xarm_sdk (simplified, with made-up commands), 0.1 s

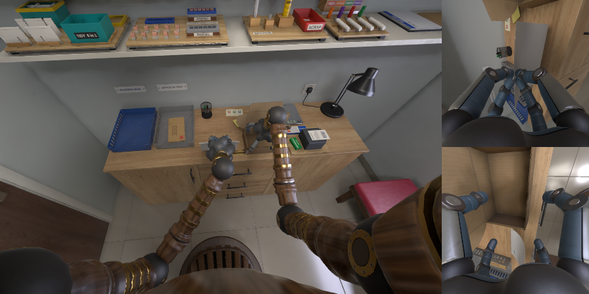R 692 -286 968, 31 0 -95, -67 71 -21, 150, tips 0 -85 179, 85 0 179, 0 85 179, -84 0 179. L 625 -44 1053, 83 -2 -56, -41 -70 -59, 5, tips 0 12 179, 13 -1 179, 0 -13 178, -13 0 178. Base. Head -5 55. Camera 107 -6 1755, 57 -5 -82, -9 -100 0
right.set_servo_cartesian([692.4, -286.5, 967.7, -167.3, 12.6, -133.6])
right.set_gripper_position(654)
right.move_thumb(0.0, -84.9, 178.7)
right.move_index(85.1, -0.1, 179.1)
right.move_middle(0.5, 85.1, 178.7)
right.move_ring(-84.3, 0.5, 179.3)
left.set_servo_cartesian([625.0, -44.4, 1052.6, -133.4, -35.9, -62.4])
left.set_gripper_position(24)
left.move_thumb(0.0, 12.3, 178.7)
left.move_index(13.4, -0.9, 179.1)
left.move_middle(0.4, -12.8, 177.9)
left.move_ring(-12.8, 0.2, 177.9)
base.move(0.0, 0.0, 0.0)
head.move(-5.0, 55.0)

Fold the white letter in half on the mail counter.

right.set_servo_cartesian([692.5, -286.7, 967.4, -167.4, 12.6, -133.6])
right.move_thumb(0.0, -85.2, 178.9)
right.move_index(85.4, 0.5, 179.1)
right.move_middle(0.4, 84.7, 178.8)
right.move_ring(-84.5, 0.0, 178.6)
left.set_servo_cartesian([634.5, -44.2, 1103.5, -139.7, -33.0, -59.4])
left.set_gripper_position(0)
left.move_thumb(0.0, 9.6, 177.3)
left.move_index(8.3, 0.0, 176.7)
left.move_middle(0.0, -10.0, 176.5)
left.move_ring(-10.0, 0.0, 176.5)
base.move(0.0, -0.2, 0.0)
